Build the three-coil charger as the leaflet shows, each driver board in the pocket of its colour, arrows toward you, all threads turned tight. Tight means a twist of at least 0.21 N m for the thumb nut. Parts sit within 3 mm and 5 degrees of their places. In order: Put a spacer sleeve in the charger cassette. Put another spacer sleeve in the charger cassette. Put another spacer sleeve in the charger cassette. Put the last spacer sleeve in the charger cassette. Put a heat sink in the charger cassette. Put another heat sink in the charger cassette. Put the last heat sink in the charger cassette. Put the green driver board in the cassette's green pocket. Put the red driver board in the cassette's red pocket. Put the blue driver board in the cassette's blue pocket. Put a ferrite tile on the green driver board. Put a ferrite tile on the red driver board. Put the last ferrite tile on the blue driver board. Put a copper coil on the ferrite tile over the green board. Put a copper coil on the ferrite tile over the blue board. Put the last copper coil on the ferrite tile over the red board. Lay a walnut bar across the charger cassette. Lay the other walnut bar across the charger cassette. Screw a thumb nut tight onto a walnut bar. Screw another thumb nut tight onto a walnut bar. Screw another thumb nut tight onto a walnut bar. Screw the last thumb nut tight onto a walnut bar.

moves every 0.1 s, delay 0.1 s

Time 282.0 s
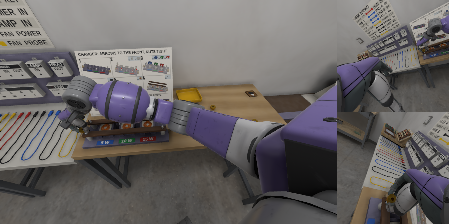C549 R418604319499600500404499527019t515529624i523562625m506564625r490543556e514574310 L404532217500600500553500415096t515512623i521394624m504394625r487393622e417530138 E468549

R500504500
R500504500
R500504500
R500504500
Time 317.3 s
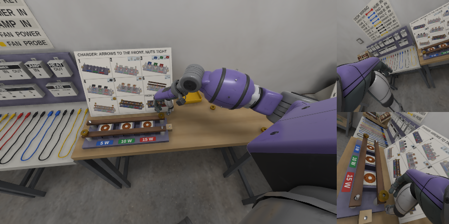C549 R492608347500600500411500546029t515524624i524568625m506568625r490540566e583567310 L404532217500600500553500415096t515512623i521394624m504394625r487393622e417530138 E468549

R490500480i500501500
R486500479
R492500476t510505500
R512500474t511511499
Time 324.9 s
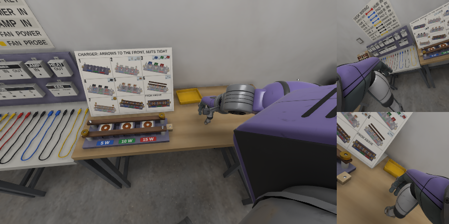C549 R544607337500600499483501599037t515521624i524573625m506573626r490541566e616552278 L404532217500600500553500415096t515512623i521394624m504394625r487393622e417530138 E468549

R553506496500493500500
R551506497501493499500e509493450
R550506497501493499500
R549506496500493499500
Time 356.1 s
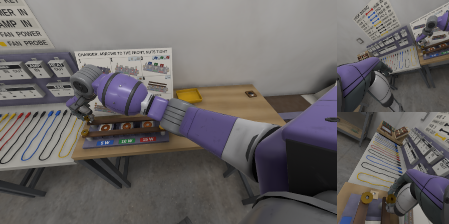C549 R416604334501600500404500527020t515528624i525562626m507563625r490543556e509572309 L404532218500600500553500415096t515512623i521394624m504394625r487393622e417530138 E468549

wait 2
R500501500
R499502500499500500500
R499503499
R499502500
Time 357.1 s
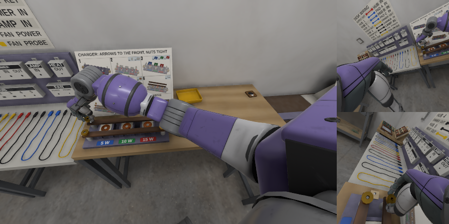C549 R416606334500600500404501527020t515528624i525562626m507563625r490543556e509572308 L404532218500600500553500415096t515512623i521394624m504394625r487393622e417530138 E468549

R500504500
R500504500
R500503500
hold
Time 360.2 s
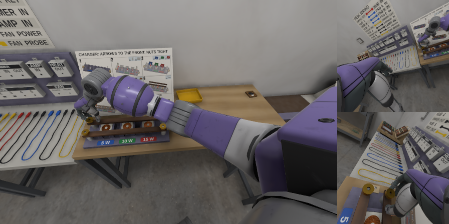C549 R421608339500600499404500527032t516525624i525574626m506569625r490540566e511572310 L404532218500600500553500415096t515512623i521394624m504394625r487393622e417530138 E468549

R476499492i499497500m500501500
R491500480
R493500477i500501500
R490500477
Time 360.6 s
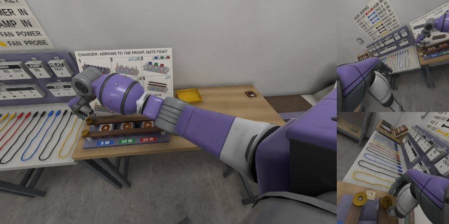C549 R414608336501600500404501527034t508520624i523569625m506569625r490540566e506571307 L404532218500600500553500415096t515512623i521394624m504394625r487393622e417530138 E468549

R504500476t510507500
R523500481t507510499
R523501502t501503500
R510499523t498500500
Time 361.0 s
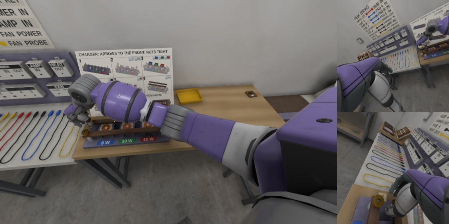C549 R418608328500600500404500527030t517525624i524570625m506570625r490540566e513576307 L404532218500600500553500415096t515512623i521394624m504394625r487393622e417530139 E468549

R510500534
R512501533m499492498
R494501523i499495499m500493498
R473500508i499491499m500498500
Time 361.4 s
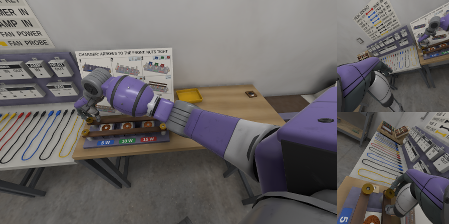C549 R421608339500600499404500527032t515525624i524574626m506569625r490540566e511572309 L404532218500600500553500415096t515512623i521394624m504394625r487393622e417530138 E468549

R476499492i500497500m500501501
R491500481i500500501
R493500478i500501500
R490500477t508503501
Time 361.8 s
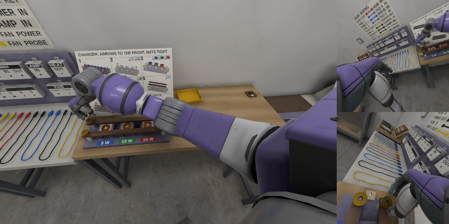C549 R414608336501600500404501527034t508520624i524569626m506569625r490540566e506571307 L404532218500600500553500415096t515512623i521394624m504394625r487393622e417530138 E468549

R505500476t510508500
R523500481t508511499
R522501503t501503499e521508508
R511500523t498499500
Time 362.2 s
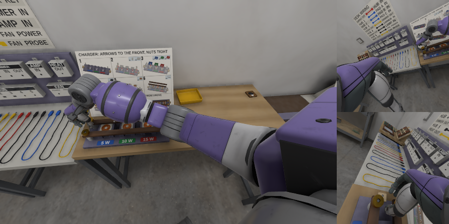C549 R418608328500600500404500527029t518526624i524569625m506570626r490540566e513576307 L404532218500600500553500415096t515512623i521394624m504394625r487393622e417530139 E468549

R510500534
R512501533m498492498
R494501523m499493498
R473500509i498491499m500498499
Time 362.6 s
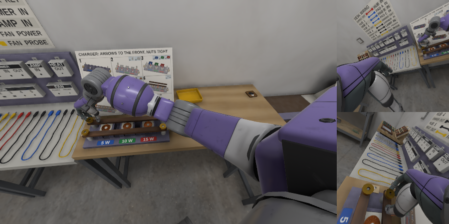C549 R421608339500600499404500527032t515524624i525574626m506569625r490540566e512572310 L404532217500600500553500415096t515512623i521394624m504394625r487393622e417530138 E468549

R476499492i499497500m500501500
R491500481
R493500478i500501500
R490500477t507503500
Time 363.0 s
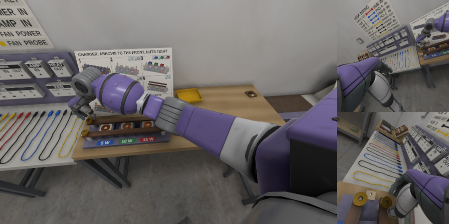C549 R414608336501600500404501527034t509520624i523568625m506569625r490540566e506571307 L404532218500600500553500415096t515512623i521394624m504394625r487393622e417530138 E468549

R505500476t509508500
R523500482t507511499
R523501503t501503500
R511500523t499500500
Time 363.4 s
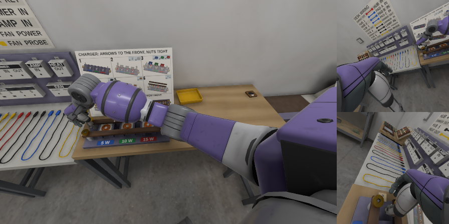C549 R418608328500600500404500527029t517526624i523569625m506571625r490540566e513576307 L404532218500600500553500415096t515512623i521394624m504394625r487393622e417530139 E468549

R510501533t498498500m499496499
R515501532m499491498
R514501522m499492498
Ri498490499m500499500
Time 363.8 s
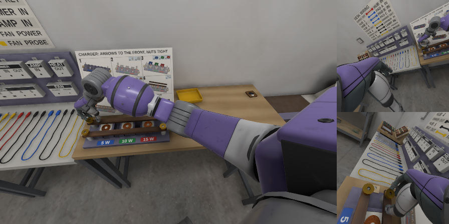C549 R422608339500600499404500527034t516524624i524576626m506569625r490540566e515574310 L404532217500600500553500415096t515512623i521394624m504394625r487393622e417530138 E468549

Ri499492499
Ri500498500
Ri501501500
hold
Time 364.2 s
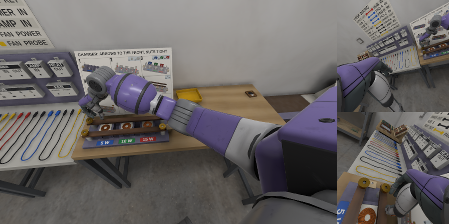C549 R423608340500600499404500527029t516524624i523567625m506569625r490540566e515574310 L404532217500600500553500415096t515512623i521394624m504394625r487393622e417530138 E468549

R489500501i501502500
R470499503
R469499497501499500500i500501500
R486499485
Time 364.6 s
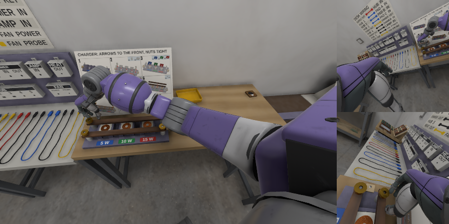C549 R415607340500600499404500527030t515524624i524570625m506569625r490540566e506569308 L404532217500600500553500415096t515512623i521394624m504394625r487393622e417530138 E468549

R496500479i499500500
R491500477t505503500
R496500476t509506500
R516500475t511512500e523517501
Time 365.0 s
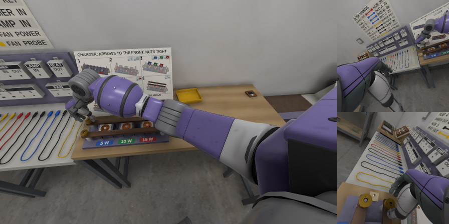C549 R412607332500600500404500526039t510515625i523570625m506569625r490540566e505572306 L404531217500600500553500415096t515512623i521394624m504394625r487393622e417530138 E468549

R526501491
R516501515t500501500
R509501529t498498500m500499500
R514501534t497498500m499494499
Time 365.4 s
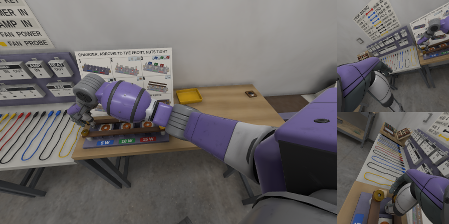C549 R418608332499600500403499526032t517526624i523570625m507575627r490540566e513574309 L404532218500600500553500415096t515512623i521394624m504394625r487393622e417530139 E468549

R505501526m499493498
R481501516i499491499m500498499
R471499499
R485499485i500499500m500501500
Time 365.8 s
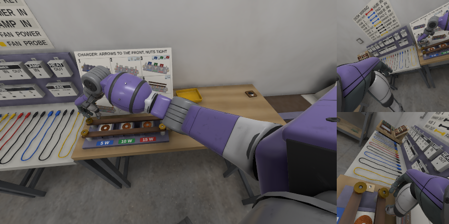C549 R415608340500600499403500526029t515525624i524569625m506568625r490540566e505569308 L404532217500600500553500415096t515512623i521394624m504394625r487393622e417530138 E468549

R495500479
R491500477t506502500
R496500476t510504500
R515500474t512510500
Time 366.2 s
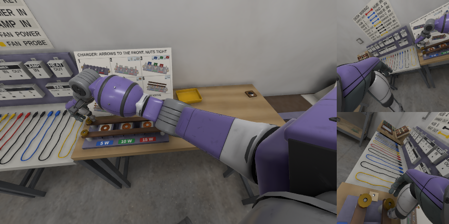C549 R412608332500600500404500526039t509515625i523569625m506569625r490540566e505572306 L404532217500600500553500415096t515512623i521394624m504394625r487393622e417530138 E468549

R526501491t506508499
R517501515t500502500
R509500528t497500500m500499500
R513501534t497499500m499494499
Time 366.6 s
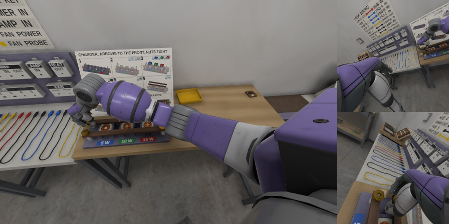C549 R418608332499600500403499526032t517525624i524569625m508576626r490540566e512574308 L404532217500600500553500415096t515512623i521394624m504394625r487393622e417530139 E468549

R505501527m499492499
R482501517i498492499m499497499
R472499500m499500500
R485499484i500499500m500501500
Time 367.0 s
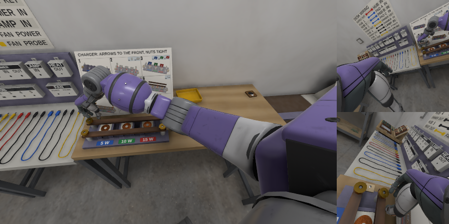C549 R415608340500600499403500526029t515525624i523569625m506568625r490540566e506569308 L404532217500600500553500415096t515512623i521394624m504394625r487393622e417530138 E468549

R494500478
R491500477i500501500
R496500476t510504500
R515500475t512510500e522517502
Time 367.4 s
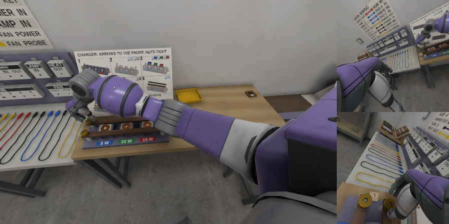C549 R412608332500600500404500526039t508515624i523569625m506569625r490540566e505572306 L404532217500600500553500415096t515512623i521394624m504394625r487393622e417530138 E468549

R525501491t506508500
R517501514t500502500
R509500528t497499500
R514501534
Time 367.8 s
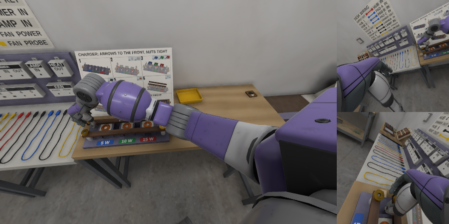C549 R418607331499600500403499525032t517526624i523569625m508576627r490540566e513574309 L404532217500600500553500415096t515512623i521394624m504394625r487393622e417530139 E468549

R510501527i500498500m499492498
R497501516i498491499
R486500498i499492499m500499500
R487500484i500499499m500501500
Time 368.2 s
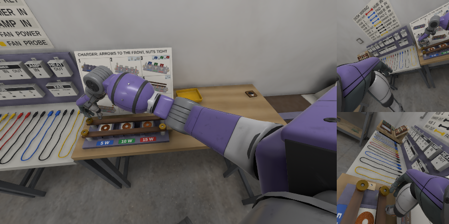C549 R419608339500600500404500526029t515524624i524569625m506568625r490540566e510571309 L404532217500600500553500415096t515512623i521394624m504394625r487393622e417530138 E468549

R493499483i500501500
R498500491
hold
hold
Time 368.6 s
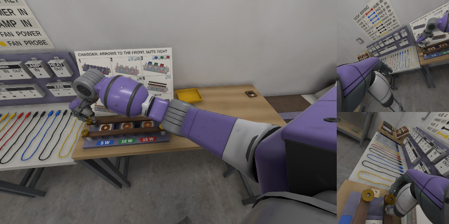C549 R416608334500600500404500526030t515524624i524569625m506569625r490540566e510572308 L404532217500600500553500415096t515512623i521394624m504394625r487393622e417530138 E468549

hold
R500500499t500505500i500495500m500496500
R500501499
Rt500505500i500495500m500496500
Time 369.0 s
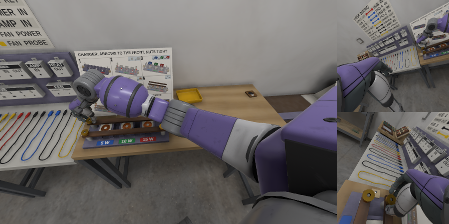C549 R416608334500600500404500526026t515526624i524567625m506567625r490540566e510572308 L404532217500600500553500415096t515512623i521394624m504394625r487393622e417530138 E468549

Rt500499500i500495500m500496500
R499501500i500495500m500496500
Rt501506498i500498499m500499499
Rt502520495i499494498m500495498r500501498
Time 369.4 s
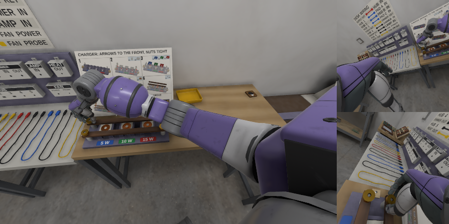C549 R416608334500600500404500526023t515525625i524562626m506563625r490540566e510572308 L404532217500600500553500415096t515512623i521394624m504394625r487393622e417530138 E468549

Rt503531489i498489495m499490495r500500497
R500500500500502500500t503532488i498486495m499488495r500500497
R500500500500509500500t503531488i498485495m499487495r500500497
R499500501500515500500m500487494r500500497
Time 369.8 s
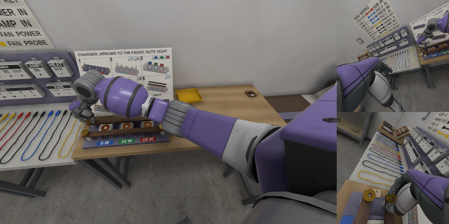C549 R416608334500600500404500529019t515529624i524562625m506563624r490540563e510573308 L404532217500600500553500415096t515512623i521394624m504394625r487393622e417530138 E468549

R499500501500518500500t503527490i497488496m500488495r500500497
R500500501500520500500t504529489i497488496m500487495r500501497
R500500501500520500500t506531488i497488495m499486494r500501497
R500500502500520500500
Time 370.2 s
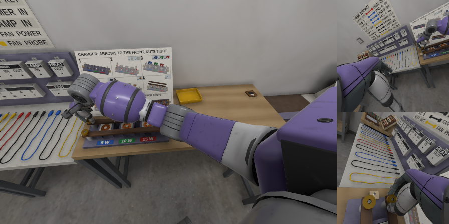C549 R416608334500600499416500554018t512529624i523561625m506564625r490541559e508575305 L404532217500600500553500415096t515512623i521394624m504394625r487393622e417530139 E468549

R501500502500520500500t509531488r500501498
R501500502501520500500e492498495
R501500502501519499500e493493500
R501500502500520499500t509530488m500485493r500501499e492489504
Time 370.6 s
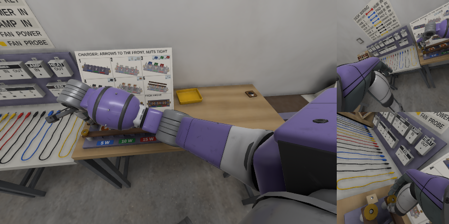C549 R416608334500600500435500576018t512530624i523560625m505564625r490542556e505575303 L404532218500600500553500415096t515512623i521394624m504394625r487393622e417530139 E468549

R501500502500520500500e492487505
R502500503500519500500e492486505
R502500503500515499500
R502500502500510499500e494491502
